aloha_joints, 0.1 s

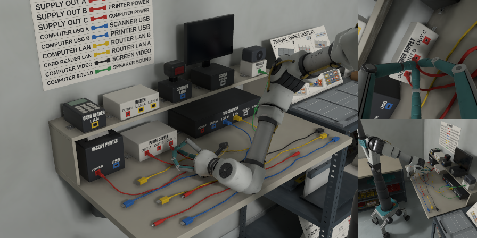R joints 57 40 -123 94 -18 -99 -40, 602 -322 900, 82 -54 -19, -16 10 -98, 3, tips 0 -8 199, 9 3 201, -7 1 200. Torso joints 483. Base. Camera 107 860 1621, 35 -84 -42, -93 -38 -1
[0.986, 0.696, -2.147, 1.648, -0.310, -1.730, -0.706, 0.02, 0.000, -0.008, 0.199, 0.009, 0.003, 0.201, -0.007, 0.001, 0.200, 0.483, 0.000, 0.000, 0.000]

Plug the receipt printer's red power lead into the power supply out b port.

[0.971, 0.666, -2.140, 1.548, -0.310, -1.655, -0.680, 0.00, 0.000, -0.004, 0.197, 0.003, -0.001, 0.199, -0.002, -0.003, 0.198, 0.484, 0.000, 0.000, 0.000]
